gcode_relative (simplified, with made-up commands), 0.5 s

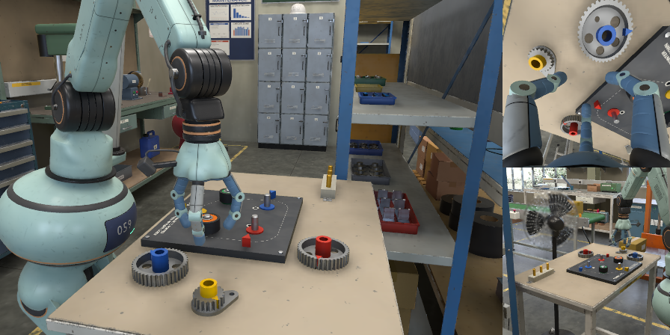R 366 -264 87, 0 1 -100, -13 99 1, 66, tips 0 -41 146, 35 21 147, -36 21 147. Base. Camera 573 -834 359, -21 94 -27, 98 22 0

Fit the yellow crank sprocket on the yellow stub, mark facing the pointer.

G91 G1 X30.3 Y-81.2 Z-21.6 A-0.3 B0.1 C-4.4 S66.2
